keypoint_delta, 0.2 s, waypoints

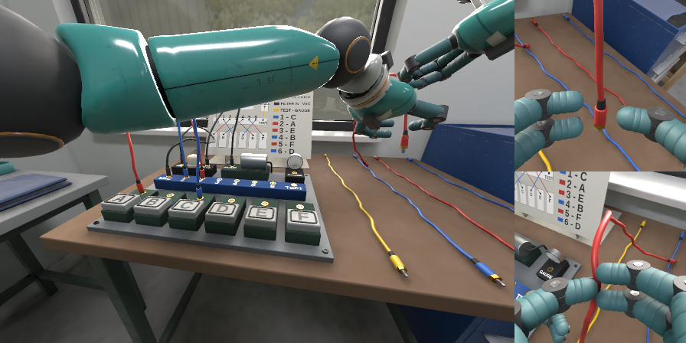R 308 -30 403, -32 59 74, 92 2 38, 0, tips 0 -11 129, 12 5 131, -12 4 131. L 285 56 343, 80 45 39, 53 -24 -81, 25, tips 0 21 130, 12 -20 130, -12 -21 131. Base. Head 0 23. Camera 251, 0 39 92, 100 0 0

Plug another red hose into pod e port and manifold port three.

R500500500499499500499499500t500506496i500495496m500494496 L512507504498501504502499496t500500500i500500500m500501500
